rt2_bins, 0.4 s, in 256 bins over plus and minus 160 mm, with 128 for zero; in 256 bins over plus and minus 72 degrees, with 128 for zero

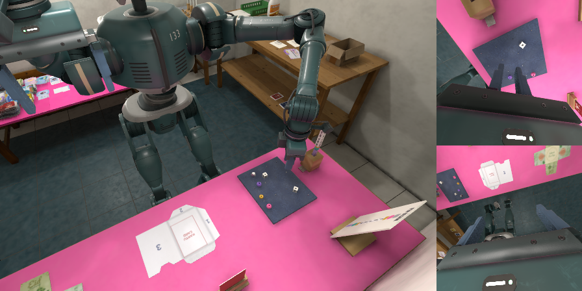R 416 -221 487, 0 0 -100, 0 -100 0, 110. L 497 246 120, 0 1 -100, 82 -58 0, 24. Base. Camera 817 -159 702, -61 31 -73, 47 88 -3

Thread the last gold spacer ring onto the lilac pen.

0 128 128 128 128 128 128 0 133 91 105 128 128 100 200 128 128 128
